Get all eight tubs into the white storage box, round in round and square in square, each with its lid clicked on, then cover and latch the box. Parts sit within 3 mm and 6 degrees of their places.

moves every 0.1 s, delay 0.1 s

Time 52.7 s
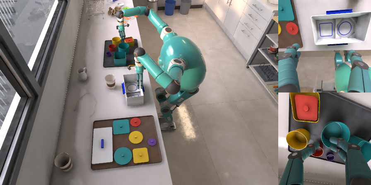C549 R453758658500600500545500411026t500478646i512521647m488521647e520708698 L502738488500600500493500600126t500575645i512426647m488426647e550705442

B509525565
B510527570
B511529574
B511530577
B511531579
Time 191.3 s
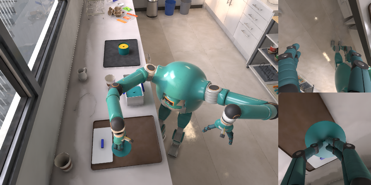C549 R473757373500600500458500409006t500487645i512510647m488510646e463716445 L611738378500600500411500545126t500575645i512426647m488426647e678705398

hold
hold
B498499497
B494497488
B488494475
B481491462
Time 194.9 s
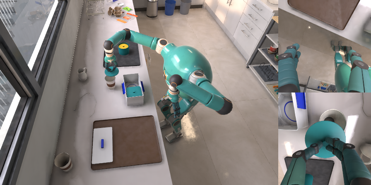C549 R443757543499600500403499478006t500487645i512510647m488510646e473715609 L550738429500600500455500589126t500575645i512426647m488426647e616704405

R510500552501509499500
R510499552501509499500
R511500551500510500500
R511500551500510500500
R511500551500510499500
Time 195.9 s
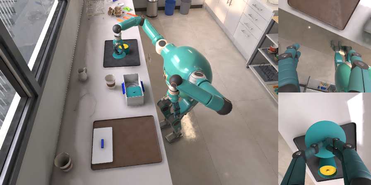C549 R455757603500600500401500517006t500487645i512510647m488510646e513705653 L550738429500600500455500589126t500575645i512426647m488426647e616705405

R510500551500511500500e537495514
R510500551500511500500e536495511
R510500552500510500500e533495508
R510500552500510500500e529496506
R511500551501510500500e526497504
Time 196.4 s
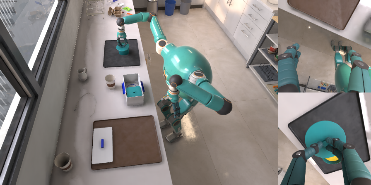C549 R461757631500600499407500536006t500487645i512510647m488510646e532703659 L550738429500600500455500589126t500575645i512426647m488426647e616705405

R511501551501510500500e522498503
R510501551500511500500
R509501549500510500500
R508509540501508500500
R505516528501506500500
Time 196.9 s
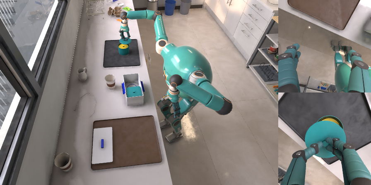C549 R466757657500600499415500552006t500487645i512510647m488510646e541702660 L550738429500600500455500589126t500575645i512426647m488426647e616705405

R503517514
R501514504
R500510500
R500506500
hold
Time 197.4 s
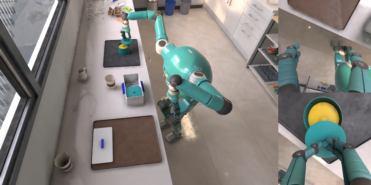C549 R468765664500600500417500556006t500487645i512510647m488510646e542703660 L550738429500600500455500589126t500575645i512426647m488426647e616705405

hold
hold
hold
R495499491
R489498482
R486498477
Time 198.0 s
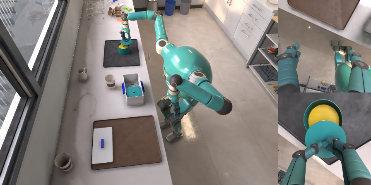C549 R466765662500600500417500556006t500487645i512510647m488510646e541702660 L550738429500600500455500589126t500575645i512426647m488426647e616705405

R485499475e485505500
R488503480e487504500
R492506487
R497507494
R499506499
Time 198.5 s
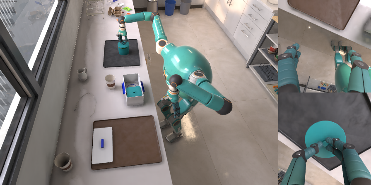C549 R460767652500600500417500556006t500487645i512510647m488510646e534703660 L550738429500600500455500589126t500575645i512426647m488426647e616705405

hold
R500501500
hold
hold
R500502500
R500505500
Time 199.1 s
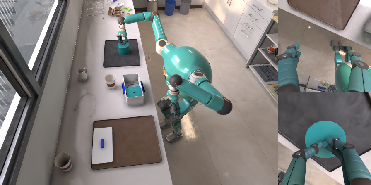C549 R460768652500600500417500556006t500487645i512510647m488510646e534703660 L550738429500600500455500589126t500575645i512426647m488426647e616705405

R500507500
R500508500
R500508500
R500511500
R500511500
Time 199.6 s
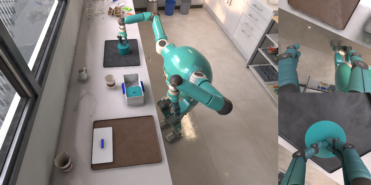C549 R460770652499600500417499556006t500487645i512510646m488510646e534703660 L550738429500600500455500589126t500575645i512426647m488426647e616705405

R500512501
hold
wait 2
R500501500
R500489497
R502479484500495500500
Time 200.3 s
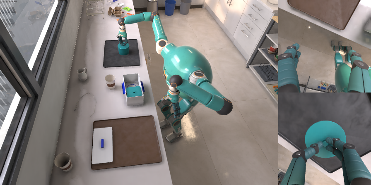C549 R460769651500600500417500556006t500488645i512510646m488510646e534703659 L549738429500600500455500589126t500575645i512426647m488426647e616705405

R506473468500490500500
R507474457500487500500e497502500
R506478453500486500500e492504500
R506480452500485500500
R507480451500485500500
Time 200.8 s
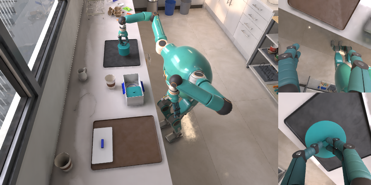C549 R463757632500600500408499538006t500488645i512510646m488510646e533703659 L550738429500600500455500589126t500575645i512426647m488426647e616705405

R507480451500485499500
R507481450499485499500
R506482450499485500500
R506483450500484500500
R507484450500484500500
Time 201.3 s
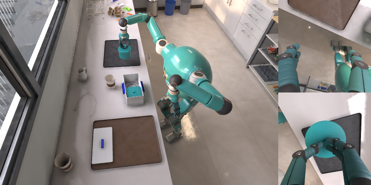C549 R467746601500600501400499507006t500488645i512510646m488510646e516705654 L550738429500600500455500589126t500575645i512426647m488426647e616705405

R507485449499485499500
R507485449500485499500
R506486449500484500500
R506487449500484500500e458502464
R507488448499484500500
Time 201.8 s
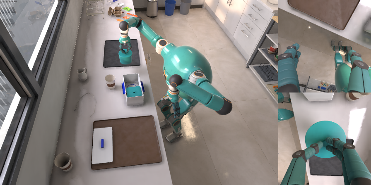C549 R470739576500600500402500480006t500488645i512510646m488510646e497708643 L550738429500600500455500589126t500575645i512426647m488426647e616705405

R507488448499484500500
R507490448500485500500e471492453
R507490448500485500500e481482455
R507492450500485500500e488478458
R506500458499487500500e491487467
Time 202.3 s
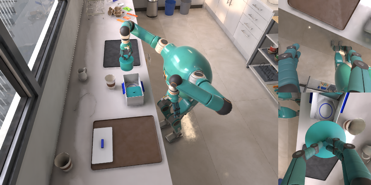C549 R474733544500600501414500450006t500488645i512510646m488510646e479701613 L550738429500600500455500589126t500575645i512426647m488426647e615705405

R504509469499490500500
R501515484
R500515495
R500510500
R500505501
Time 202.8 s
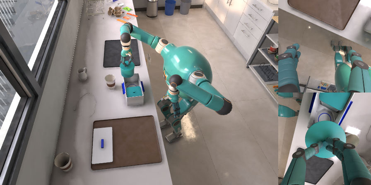C549 R475739536500600500418500442006t500488645i512510646m488510646e476702607 L550738429500600500455500589126t500575645i512426647m488426647e615705405

hold
R500500500500499500500
hold
hold
R507500491
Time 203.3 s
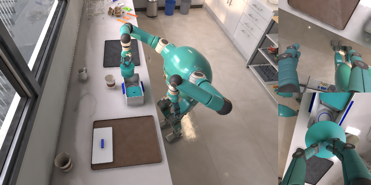C549 R475740536500600500419500442006t500488645i512510646m488510646e476702607 L550738429500600500455500589126t500575645i512426647m488426647e616705405

R514501481
R519504474
R520510473
R513521482
R504532494e496510498
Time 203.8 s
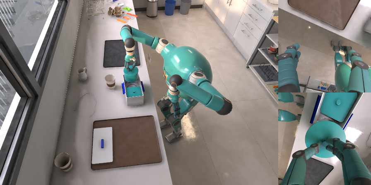C549 R484743525500600500419500441006t500488645i512510646m488510646e474702597 L550738429500600500455500589126t500575645i512426647m488426647e615705405

R500537500e496513504
R499536501e496515503
R500531500e497512503
R500525500e497512501
R500518500e498508501
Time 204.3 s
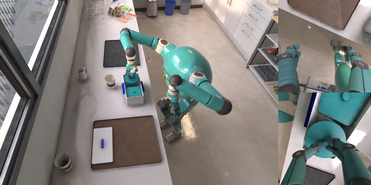C549 R484762524500600500419500441006t500488645i512510646m488510646e471709597 L550738429500600500455500589126t500575645i512426647m488426647e615705405

R500513500
R500508500
R500503500
R500501500
hold
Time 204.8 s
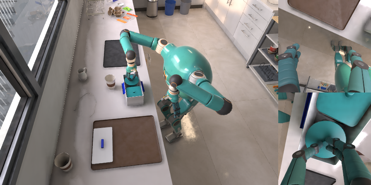C549 R484767524500600500419500441006t500488645i512510646m488510646e471712598 L550738429500600500455500589126t500575645i512426647m488426647e616705405

hold
R501502499
R501505498
R500507498
R500506499
R500504500
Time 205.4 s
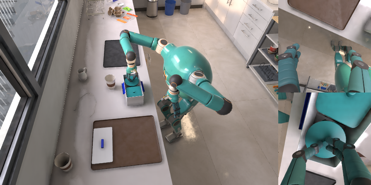C549 R484770524500600500419500442006t500488645i512510646m488510646e470713597 L550738429500600500455500589126t500575645i512426647m488426647e615705405

R500503500
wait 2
R500500500
R500498500
R500497501
hold
R500499501500501500500
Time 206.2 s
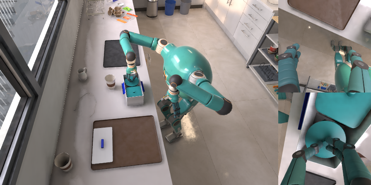C549 R484769524500600500419500441006t500488645i512510646m488510646e470713597 L550738429500600500455500589126t500575645i512426647m488426647e615705405

R500501500
R500502500500500500500
R500503500
hold
hold
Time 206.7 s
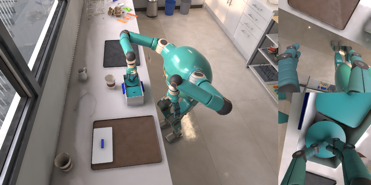C549 R484770524500600500419500442006t500488645i512510646m488510646e470713597 L550738429500600500455500589126t500575645i512426647m488426647e615705405

hold
R500501500t500509496i500493497m500494497
R500500500t500501500i500499500m500499500
Rt500498500i500502500m500501500
R500499500t500497500i500503500m500502500
R500499500t500497500i500504500m500504500
R500497500t500492500i500509500m500509500
R499495500t500490500i500513500m500514500
R499493499i500510500m500510500
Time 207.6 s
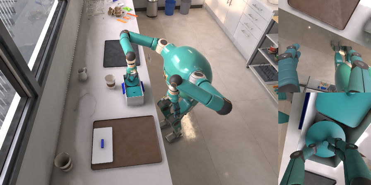C549 R484769524500600500419500442019t500481645i512517647m488517646e470713597 L550738429500600500455500589126t500575645i512426647m488426647e615705405

R499489499
R500485500
R500482500
R500482500
R500489500
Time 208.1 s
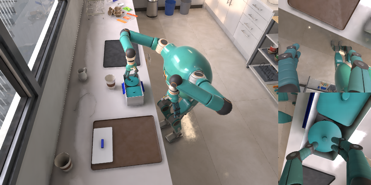C549 R484761524500600500419500442034t500474645i512525647m488525646e471710597 L550738429500600500455500589126t500575645i512426647m488426647e615705405

R500496500
hold
hold
B501500501
B503502507
B508504518
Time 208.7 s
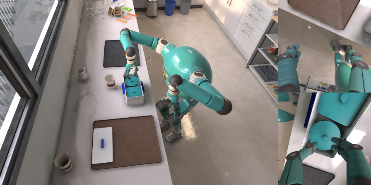C549 R484759523500600500419500442034t500474645i512525647m488525646e471709597 L550738429500600500454500589126t500575645i512426647m488426647e615705405

B514508531
B520511543
B524514554
B527516562
B530517568
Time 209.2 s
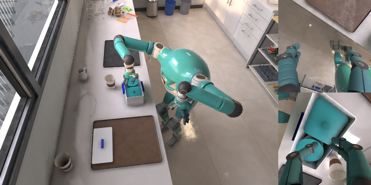C549 R482759497500600500429500430034t500474645i512525647m488525646e460709572 L562738414500600500441500581126t500575645i512426647m488426647e628705401

B532518573
B533519575
B532520574
B531519571
B529517566
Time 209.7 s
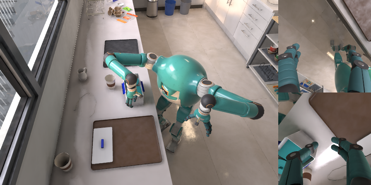C549 R489759450500600500451500413034t500474645i512525647m488525646e447709517 L589738392500600500421500562126t500575645i512426647m488426647e656705398

B525515559
B521512549
B517509538
B512506526
B506503513
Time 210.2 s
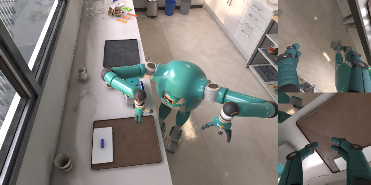C549 R502759418500600500469500405034t500474645i512525647m488525646e449709470 L611738381500600500411500545126t500575645i512426647m488426647e678705402

hold
hold
hold
hold
R498501499500501500500
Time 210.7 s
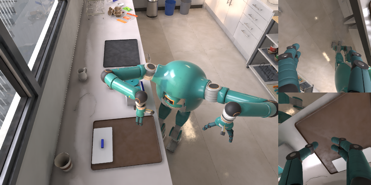C549 R502759418500600500469500405034t500474645i512525647m488525646e449709469 L612738381500600500410500545126t500575645i512426647m488426647e679705402

R489502497500505500500
R479503493500511500500
R472505490500515500500
R468506489500517500500
R468506490500518500500
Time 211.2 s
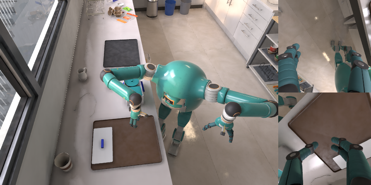C549 R491761414500600500450500413034t500474645i512525647m488525646e446711473 L612738381500600500410500545126t500575645i512426647m488426647e679705402

R469505490500518500500
R470505490500519500500
R470505490500518500500
R466506488500518501500
R461507487500518501500
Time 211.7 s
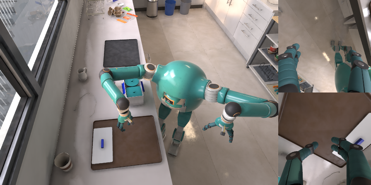C549 R475764409501600500426501433034t500474645i512525647m488525646e444713476 L612738381500600500410500544126t500575645i512426647m488426647e679705402

R458507486500518500500e499502502
R456507486499518500500
R458507486499518501500
R462507487500518501500
R464506487500518500500
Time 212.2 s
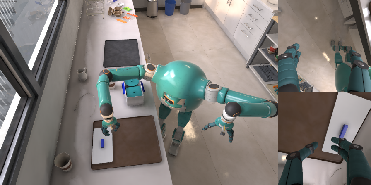C549 R450768401500600501406500466034t500474645i512526647m488525646e444716475 L612738381500600500410500544126t500575645i512426647m488426647e679705402

R465508488500518500500
R471514491500515501500
R480519493499510501500
R489519496499505501500
R497516499
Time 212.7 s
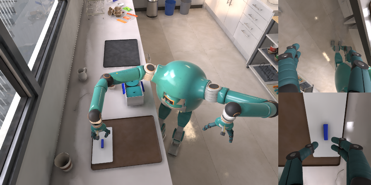C549 R437775397500600500401500488034t500474645i512526647m488525646e445719471 L612738381500600500410500544126t500575645i512426647m488426647e679705402

R501510500
R501506500500500500500
R500502500
hold
hold
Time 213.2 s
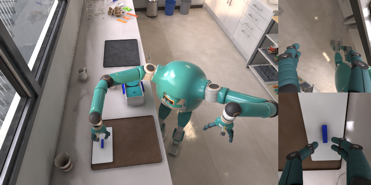C549 R437779397500600500401500489034t500474645i512526647m488525646e445722471 L612738381500600500410500545126t500575645i512426647m488426647e679705402

R500506494
R500513489500501500500
R500518491e504506492
R500518496e502504495
R500514499
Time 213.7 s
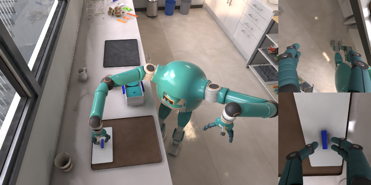C549 R437785393500600500401500490034t500474645i512526647m488525646e447724467 L612738381500600500410500544126t500575645i512426647m488426647e679705402

R501511500
R501509500
R500506499
R500505500
hold
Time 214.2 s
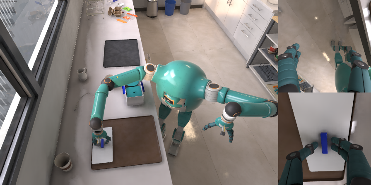C549 R437789393499600500401499490033t500474645i512525646m488525646e447725467 L612738381500600500410500545126t500575645i512426647m488426647e679705402

Ri500500501m500501501
hold
Rt500503501i500497501m500497501
Rt500504500i500496500m500496500
Rt500505500i500495500m500496500
Rt500506500i500495500m500495500
Ri500495500m500496500
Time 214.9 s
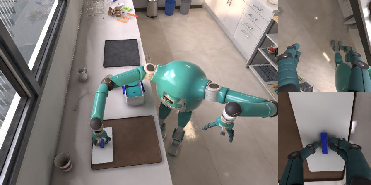C549 R437789393499600500401499490027t500478646i512522646m488522646e447725467 L612738381500600500410500544126t500575645i512426647m488426647e679705402

Rt500505500i500495500m500496500
Rt500506500i500495500m500496500
Ri500495500m500496500
Rt500506500i500495500m500496500
Rt500506500i500501500m500496500
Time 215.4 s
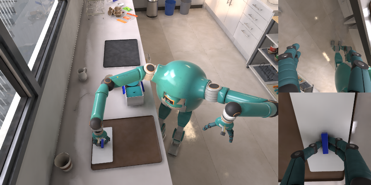C549 R437789393500600500401500490015t500484646i512516647m488516646e447725467 L612738381500600500410500544126t500575645i512426647m488426647e679705402

Rt500506500i500501500m500501500
Rt500508497i500494498m500495498
Rt500514493i500486495m500488495
Rt500519489i500480492m500482493
Ri500482493
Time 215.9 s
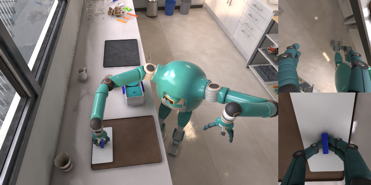C549 R438789393500600500401500490011t500487645i512515646m488515646e447725467 L612738381500600500410500544126t500575645i512426647m488426647e679705402

Rt500519490
Rm500485494
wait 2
R499493501
R499480501
R499463500
R500454500
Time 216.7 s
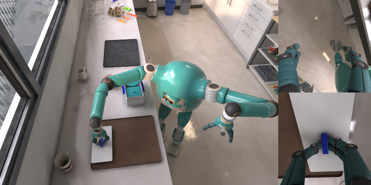C549 R437781393500600500401500490010t500487645i512514646m488514646e447722467 L612738381500600500410500544126t500575645i512426647m488426647e679705402

R501450500
R501450500
R500457500e507479496 Le500501500
R500466500
R500481500
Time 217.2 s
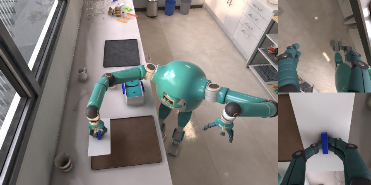C549 R437759393500600500401500490010t500487645i512514646m488514646e449713466 L612738381500600500410500545126t500575645i512426647m488426647e679705402

R500494500500499500500
hold
R500500500
B499500499
B493497496
B483493491
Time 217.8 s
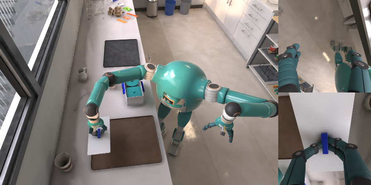C549 R437756393500600500401500489010t500487645i512514646m488514646e450711467 L612738381500600500411500545126t500575645i512426647m488426647e678705402

B471489485
B460485479
B451482475
B445480472
B442478470
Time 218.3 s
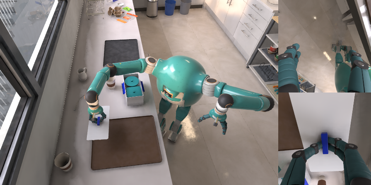C549 R432756425500600500400500497010t500487645i512514646m488514646e451711501 L606738400500600501414500551126t500575645i512426647m488426647e673705419

B441478469
B443479470
B448481472
B455484476
B464487481
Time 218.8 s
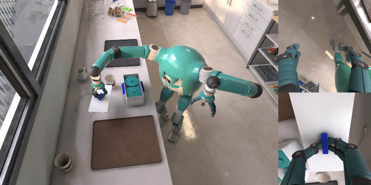C549 R430755472500600500400500507010t500487645i512514646m488514646e455711540 L599737429500600500420500560126t500575645i512426647m488426647e669705437

B475490487
B487495493
hold
hold
hold
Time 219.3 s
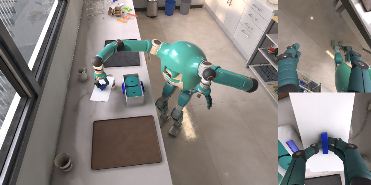C549 R430755491500600500401500511010t500487645i512514646m488514646e459711558 L598737441500600500422500563126t500575645i512426647m488426647e668705446

hold
hold
hold
hold
R511497502500497500500
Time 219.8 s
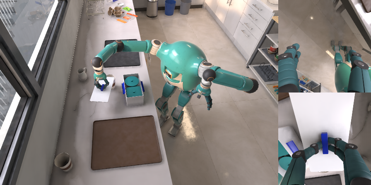C549 R430755490500600500401500511010t500487645i512514646m488514646e459711557 L598738440500600500422500563126t500575645i512426647m488426647e668705445

R523495506500495500500
R534492509500492500500
R541491510500490500500
R546490510500489500500
R548491511500489499500
